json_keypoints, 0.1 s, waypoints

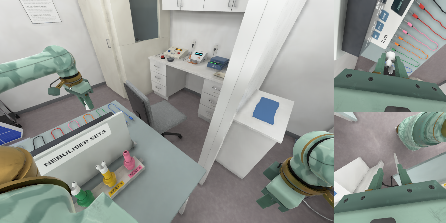R 353 -141 230, 1 0 -100, -87 50 0, 40. L 336 589 283, 7 1 -100, -6 100 0, 25. Base. Head 30 40. Camera 117 43 635, 66 38 -64, 50 -87 0
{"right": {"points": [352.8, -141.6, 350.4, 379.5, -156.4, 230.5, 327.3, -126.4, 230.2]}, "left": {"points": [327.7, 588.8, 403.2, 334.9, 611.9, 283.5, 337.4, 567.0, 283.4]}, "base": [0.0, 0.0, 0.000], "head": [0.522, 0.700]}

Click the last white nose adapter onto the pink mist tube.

{"right": {"points": [353.3, -141.2, 350.3, 380.0, -155.8, 230.4, 327.8, -125.9, 230.2]}, "left": {"points": [306.7, 499.2, 437.6, 314.9, 515.5, 317.6, 307.6, 480.3, 317.7]}, "base": [-0.2, 0.1, -0.001], "head": [0.520, 0.704]}
